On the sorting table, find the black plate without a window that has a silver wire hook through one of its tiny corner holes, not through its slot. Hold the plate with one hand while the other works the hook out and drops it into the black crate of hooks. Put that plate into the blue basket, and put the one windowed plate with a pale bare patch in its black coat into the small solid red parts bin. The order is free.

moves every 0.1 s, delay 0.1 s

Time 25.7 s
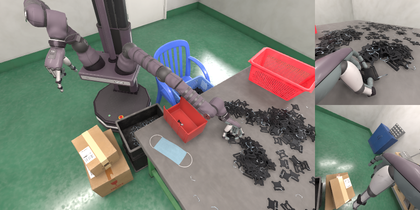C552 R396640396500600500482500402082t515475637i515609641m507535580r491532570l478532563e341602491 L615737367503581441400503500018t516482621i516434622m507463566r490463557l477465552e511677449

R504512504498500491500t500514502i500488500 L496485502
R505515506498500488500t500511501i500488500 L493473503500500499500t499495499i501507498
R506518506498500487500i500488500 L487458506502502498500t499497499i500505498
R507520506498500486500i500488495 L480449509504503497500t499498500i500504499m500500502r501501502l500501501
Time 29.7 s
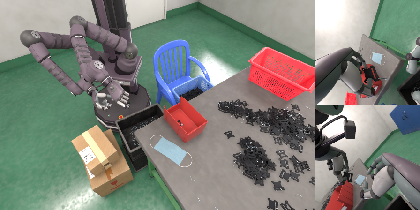C552 R438695406598512483483500401011t516522622i516561623m507535580r491532570l478532563e326629465 L458687399557581513464511593019t515483622i515435623m507462566r491463558l477465552e383626499

R513499498e508509491 L479500504t501497499i501503499m500501501r500501500
R507500500500500498500e504505495 Lm500501503r500501502l500501502
Lt500497499m500502504r500502503l500501503
L499499501i500503499r500501504l500501503
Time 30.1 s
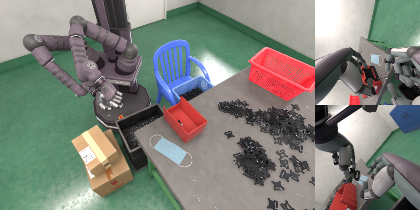C552 R442695405598509482482500402011t516522622i516561623m507535580r491532570l478532563e329633461 L452687400560578514468508594019t515483622i516435623m507463567r491464558l477465553e381627503

Lm500501502r500501503l500501502
hold
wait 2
R501498501 L502500501
hold
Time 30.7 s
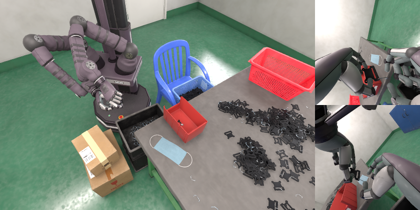C552 R442695405598508483483500402011t516522622i516561623m507535580r491532570l478532563e329633461 L451687400560579514468507594018t515483622i515435623m507464571r491466562l477467556e381627503

hold
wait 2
R507501500
R513502499
R519504499
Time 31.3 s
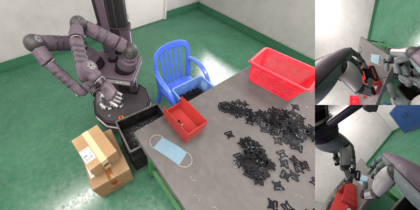C552 R442695405598508483483500402011t516522622i516561623m507535580r491532570l478532563e329633461 L452687400560579514468507594018t515483622i515435623m507464571r491466562l477467556e381627503

R519504498
R515503499
hold
hold
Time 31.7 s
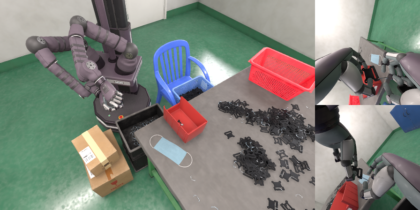C552 R448696404598508483483500402011t516522622i516561623m507535580r491532570l478532563e334635458 L452687400560579514468507594018t515483622i515435623m507464571r491466562l477467556e381627503

hold
hold
R502500501t501505500i501495500
R504501500
Ri501495500
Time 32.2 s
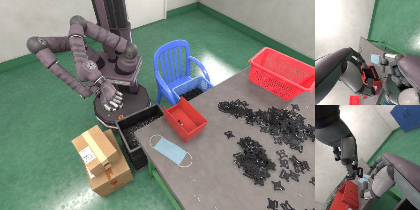C552 R449696404598508483483500402010t516523622i516561623m507535580r491532570l478532563e335635458 L452687400560579514468507594018t515483622i515435623m507464571r491466562l477467556e381627503

Rt500502500i500495500
R501500501i500495500
Rt500502500i500494500
Rt500503499i501494499
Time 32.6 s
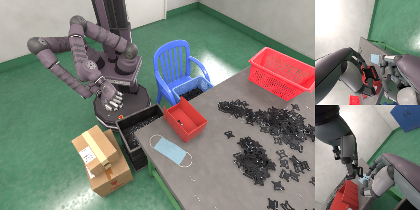C552 R449697404598508483483500402002t517528622i517554623m507535580r491532570l478532563e335635457 L452687400560579514468507594018t515483622i515435623m507464571r491466562l477467556e381627503

Rt500504499i501494499
Ri501494500
Rt500503500i500496500
Rt501503500
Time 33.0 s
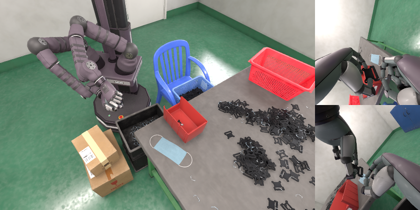C552 R449697404598508483483500402000t517531621i518548623m507535580r491532570l478532563e335635457 L452687400560579514468507594018t515483622i515435623m507464571r491466562l477467556e381627503

Rt500499500
Rt500501499i501496498m500500499r500500498l500500499
Ri501496497m500500496r500500496l500500497
Rt500503499i501496498
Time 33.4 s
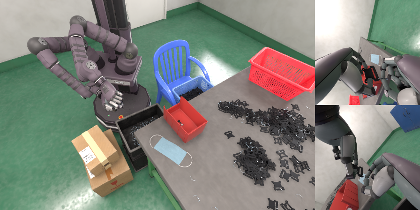C552 R449697404598508483483500402000t517532621i518546623m507535579r491532570l478532562e335635457 L452687400560579514468507594018t515483622i515435623m507464571r491466562l477467556e381627503

Rm500500496r500500496l500500497
Rm500500496r500501496l500501497
Rt500503499i500497499m500500496l500501497
Rr500501497l500501497
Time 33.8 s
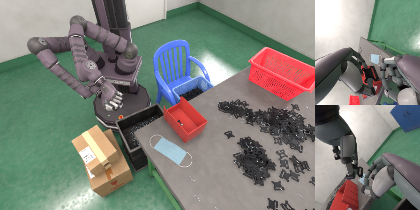C552 R449697404598508483483500402000t517532621i518545623m507535574r491532565l478532559e335635457 L452687400560579514468507594018t515483622i515435623m507464571r491466562l477467556e381627503

Rm500501498r500501498l500501498
hold
hold
R499499500
R498498500
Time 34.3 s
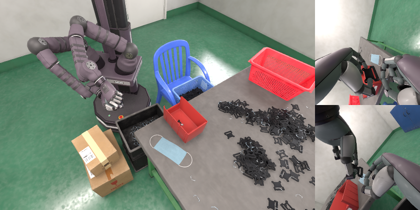C552 R449697404598508483483500402000t517532621i518545623m507536571r491534561l478534555e335635457 L452687400560579514468507594018t515483622i515435623m507464571r491466562l477467556e381627503

R496498499
R494498499
R493498498
R493497498
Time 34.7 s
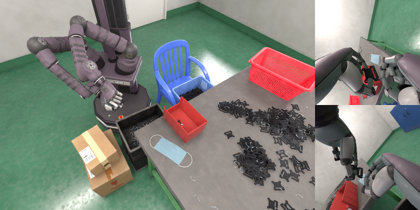C552 R448696404598508483483500402000t517532621i518545623m507536571r491534561l478534555e335635458 L452687400560579514468507594018t515483622i515435623m507464571r491466562l477467556e381627503

R493497498t501503499i501497498m500501499r500501500
R493497499
hold
hold
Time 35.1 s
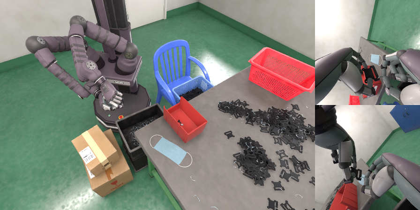C552 R446696403598509483483500402000t517533621i518544623m507536570r491535561l478534555e333634459 L452687400560579514468507594018t515483622i515435623m507464571r491466562l477467556e381627503

R499499500
hold
hold
R497506501498499502500 L511498508499497501500
R493514502497497504500e494508497 L523497517497494502500
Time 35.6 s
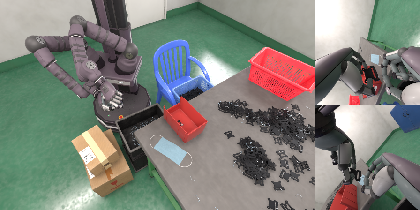C552 R445696403598508483483500402000t517533621i518544623m507537570r491535561l478534555e332634459 L452687400560579514468507594018t515483622i515435623m507464571r491466562l477467556e381627503

R490525504496495507500e492512495 L539496528495489503500
R490531506495493509500 L551496536493485504500
R496535510494491511500 L559495541491483504500
R503534512493491512500 L563495544491482504500
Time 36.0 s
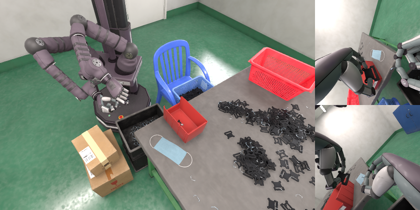C552 R443702404598513486487496401000t517533621i518544623m507537570r491535561l478534555e331637458 L461686407557581516459510591018t515483622i515435623m507464571r491466563l477467556e382626504

R510533515493490512500 L564495546491481504500
R515532517493490512500 L564495546491481504500t499497499m500500501
R517531517493490513500 L564497546491481504500
R517530517494491513500 L564499545491481504500
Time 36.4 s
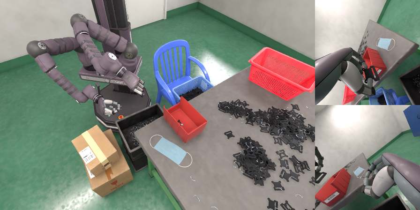C552 R444713408597525495498488401000t517533621i518544623m507537570r491535561l478534555e333640455 L480685420549585519442516580018t515483622i515435623m507464571r491466563l477467556e383625503

R517530518493491513500e518508492 L565504544491481504500i501504498
R517530518493491512500 L565511542491481504500
R518530518493490512500 L564520538491481504500
R518530517493490512500 L563527535491481504500t500497499
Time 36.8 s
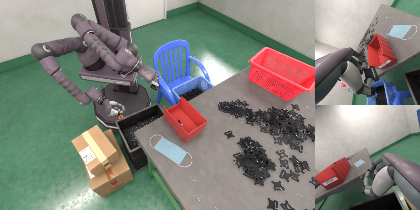C552 R449723414593537502510481402000t517533621i518544623m507537570r491535561l478534555e339642453 L499686434541589519426520565018t514483622i516435623m506464571r491466563l477467556e387622496

R518530518494490513500 L562534532491481504500t500498499i500503498
R518530518493490513500 L561537530491481504500
R518530518493490513500 L561539529491482504500t500497499i500504498
R518531518493491512500 L560540529491482504500m500500499r500500499l500500499
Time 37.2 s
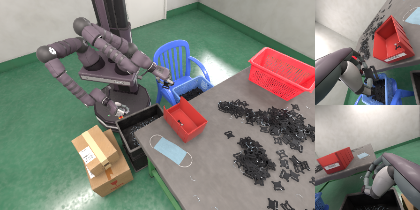C552 R454732418587548508521477405000t517533621i518544623m507537570r491535561l478534555e346644450 L516694442534592519415521549018t514483622i516435622m506464572r491466563l477467556e398619478

R517532517493491512500 L560540529490482504500t501496499i501505498m500499498r500500498l500499499
R517535517493491512500e527512494 L560540529490482504500t501495499i501506498m500499497r500499497l500499498
R516537516493491512500 L560540530490482503500m500499497r500499497l500499498
R515540515493491512500 L559540531491482503500t500494499m500499497l500499498
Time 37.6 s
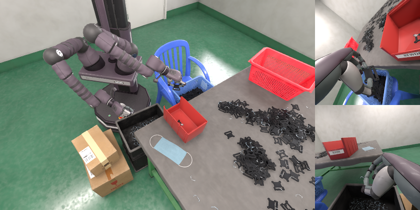C552 R460744424578561512535473410000t517533621i518544623m507537570r491535561l478534555e355647449 L536709452525596515406520527018t515483622i515435622m507464570r491465561l477466555e418618460

R512543514494491512500 L557540534491482504500r500499498l500499498
R510544512494492511500 L555540537491482504500m500499498
R508545510495492510500 L551539542491482504500
R506546508495493509500e523528495 L548539546491482503500
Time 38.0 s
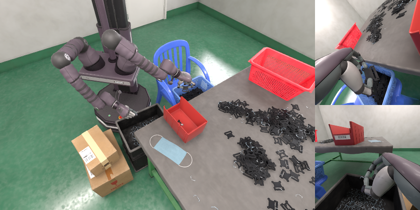C552 R464758429569571515547472416000t517533621i518544623m507537570r491535561l478534555e364652447 L554722461518598510402517506019t515483622i515435622m507462567r491464558l477465552e445620449

R506546507495493508500 L544538550491482503500
R504547506495494508500 L542538553491483504500
R505546506495494508500 L541538555491483504500
R505546506496494508500i500497499 L540539555491483504500
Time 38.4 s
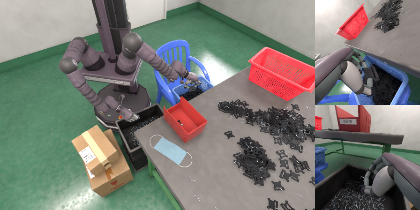C552 R465773431561578516556473422000t517533621i518544623m507537570r491535561l478534555e371661446 L568735475512599504402513486019t515483622i515435622m507462566r491464558l477465552e471623449

R504547506496494508500 L539541553491483503500
R504547506496494508500e521534501 L536544551492484503500
R504547506495494508500 L531552544493486502500e564538519
R504547506495494508500 L524559536495489502500
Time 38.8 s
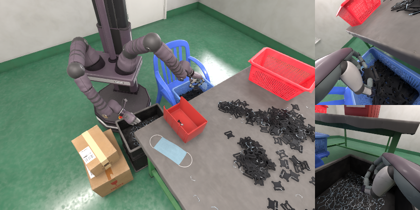C552 R466788433553583516563474427000t517533621i518544623m507537570r491535561l478534555e379670446 L580748491508600496405506468019t515483622i515435622m507462566r491464558l477465552e496628457

R504547506495494508500 L515567524
R505546506495494508500 L508571514498496501500
R504543505496495507500 L502569507
R504539505496495506500 L500563504
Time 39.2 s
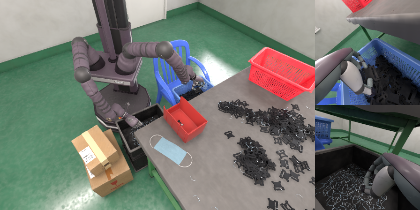C552 R467803434544588515570477432000t517533621i518544623m507537570r491535561l478534555e385680447 L586768499506600493409503459019t515483622i515435622m507462566r491464558l477465552e512643460

R503531504497496505500 L499551502
R502524503497497504500 L499539502
R501514502 L499524501t500495498i501505498
Lt500497499i501503499m500501501r500500501
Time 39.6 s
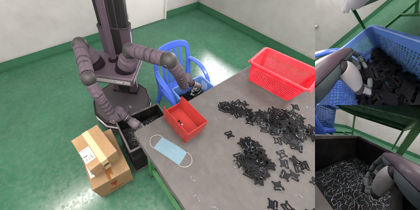C552 R468814435538591514574479437000t517533621i518544623m507537570r491535561l478534555e390688450 L587785500506600492409502458019t515483622i515435622m507462566r491464558l477465552e517659458

Lm500501503r500501502l500501502
Li500503499m500502504r500502503l500501503
Lm500501504r500502503l500502503
Lr500501503l500501502
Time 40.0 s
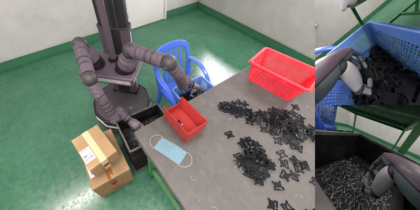C552 R468816435537592513575479437000t517533621i518544623m507537570r491535561l478534555e391690450 L586789500506599492409503458018t515483622i516435622m507463568r491465560l477465554e518662458

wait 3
L499498500
hold
hold
L499499501
L499499501
hold
hold
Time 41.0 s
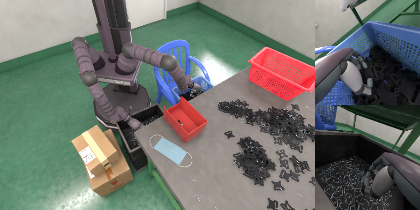C552 R468816435537592513575479437000t517533621i518544623m507537570r491535561l478534555e391690450 L586788500506599492409503458018t515483622i515435622m507464571r491466562l477466556e518662458

Rt500502499i500499500 Lt500499500i500502500
Rt500501500i500499500 Lt501500500i500501500
Rt500498500i500502500 Lt500502500i500498500
Rt500495500i500505500 Lt499504500i500495500
Rt499490501i498515500m500500502r500499502l500499502 Lt500508502i500489504m500500502r500501502l500501502
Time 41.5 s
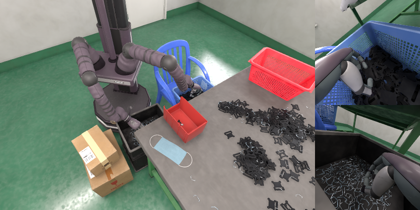C552 R468816435537592513575479437000t517532621i518544623m507537570r491535561l478534555e391690450 L586788500506599492409503458018t515483622i515435623m507464571r491466562l477466556e518662458

Rt498481501i497525500m500499506r500498505l500499504 Lt500508504m500501505r500501505l500501504
Rt497478508i497526504m500499507r500498506l500498505 Lm500501507r500501506l500501505
Rt499488503m500499506r500499506l500499504 Li500498501m500501506r500501505l500501504
Rt500493502i500508503m499499504r500499504l500499503 Lm500500504l500501503
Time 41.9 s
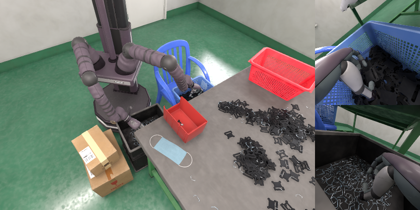C552 R468816435537592513575479437023t515514624i515568624m507536575r491533566l478532559e391690450 L586788500506599492409503458032t515492626i515424626m507465575r491467567l477468559e518662458

hold
Rm500500502 Lr500500501
Rl500500501
R499493501 L499492501
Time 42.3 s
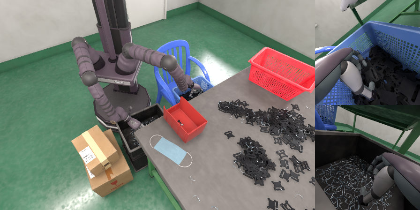C552 R468816435537592513575479437033t515507626i515576627m507535579r491532570l478531562e391690450 L586788500506599492409503458033t515492626i515424627m507465579r491468570l477468562e518662458

R498481502 L497481501
R496463503 L495463501
R495446504 L493446501
R494434505 L492434501
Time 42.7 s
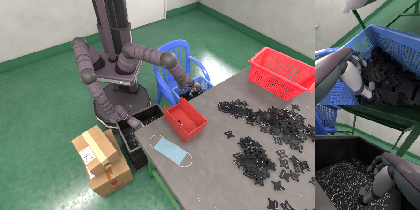C552 R468810436537592513575479437033t515507626i515576627m507535580r491532570l478532563e391685450 L586782500507599492409503458033t515492626i515424627m506465579r491468570l477468562e517658458

R493427507e497428506 L491428502
R493428507e498428511 L491428502
R494433507e493434512 L491433502
R495442506 L492443502
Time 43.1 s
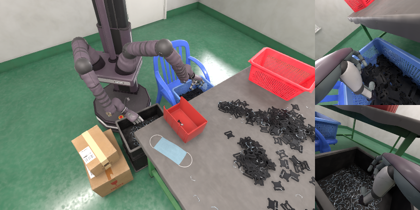C552 R466788437537592513575478437033t515507626i515576627m507535580r491532570l478532563e389664451 L583761500507599492409503458033t515492626i515424627m507465579r491468570l477468562e509639461

R496454504 L493455502
R497468503 L495469501
L497482501
hold
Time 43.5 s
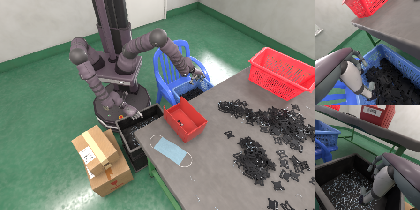C552 R464775439537592513575479437033t515507626i515576627m507535580r491532570l478532563e387650454 L581747500507599492409503458033t515492626i515424627m506465579r491468570l477468562e501626465

hold
R499498501
hold
hold
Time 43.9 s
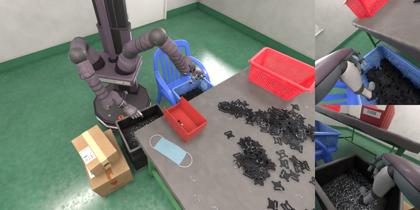C552 R464774439537592513575479437033t515507626i515576627m507535580r491532570l478532563e386648454 L581746500506600492409503458033t515492626i515424627m507465579r491468570l477468562e500624465

hold
hold
hold
hold
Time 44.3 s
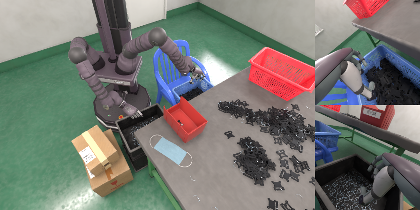C552 R464773439537592513575479437033t515507626i515576627m507535580r491532570l478532563e386648454 L581746500506599492409503458033t515492626i515424627m507465579r491468570l477468562e500624465

hold
hold
hold
hold
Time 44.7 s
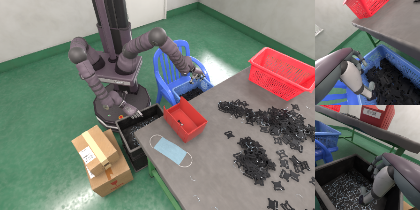C552 R464773439537592513575479437033t515507626i515576627m507535580r491532570l478532563e386648454 L581746500506599492409503458033t515492626i515424627m507465579r491468570l477468562e500624465

done
